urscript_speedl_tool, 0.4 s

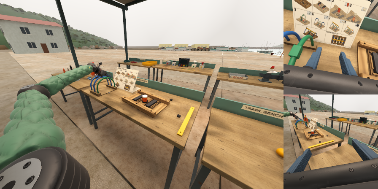R 680 186 56, -32 7 95, 91 -26 32, 110. L -384 298 1072, 50 59 64, 79 0 -61, 48. Base. Head 37 26. Camera 541, 0 45 89, 100 0 0

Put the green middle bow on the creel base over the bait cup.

speedl(in_tool([0.000, 0.000, 0.001, 0.00, 0.00, 0.00]), a=5) # right
rq_move(0) # right
speedl(in_tool([-0.006, -0.197, -0.048, -0.02, 0.10, -0.01]), a=5) # left
rq_move(144) # left
set_base([0.000, 0.000, 0.000])
set_head([0.00, 0.00])
